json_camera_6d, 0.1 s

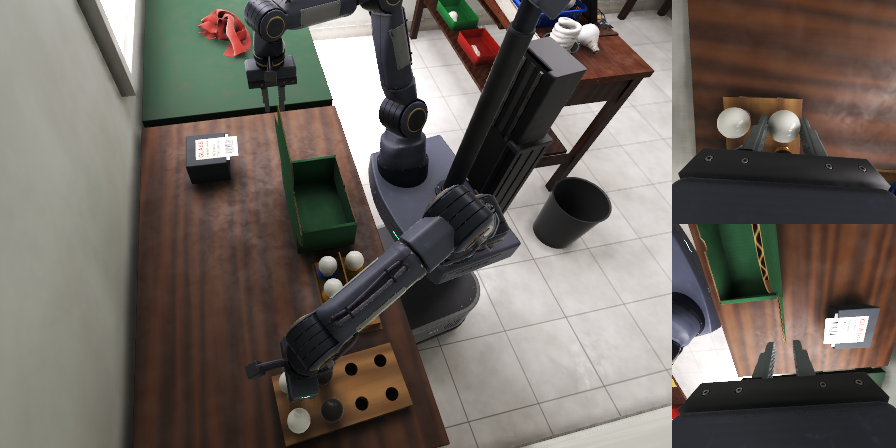R -152 -294 1036, -4 55 83, -98 16 -15, 25. L -91 315 837, -25 58 78, -23 -81 53, 44. Camera 944, 5 -56 -83
{"right": {"position": [-0.152, -0.294, 1.036], "rotation": [0.215, 0.817, -0.535, -0.976, 0.156, -0.154], "gripper": 0.025}, "left": {"position": [-0.091, 0.315, 0.837], "rotation": [-0.941, 0.047, -0.336, -0.231, -0.814, 0.533], "gripper": 0.044}}

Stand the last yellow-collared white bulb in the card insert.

{"right": {"position": [-0.152, -0.294, 1.036], "rotation": [0.215, 0.817, -0.535, -0.976, 0.156, -0.154], "gripper": 0.025}, "left": {"position": [-0.089, 0.294, 0.807], "rotation": [-0.941, 0.047, -0.336, -0.231, -0.814, 0.533], "gripper": 0.041}}
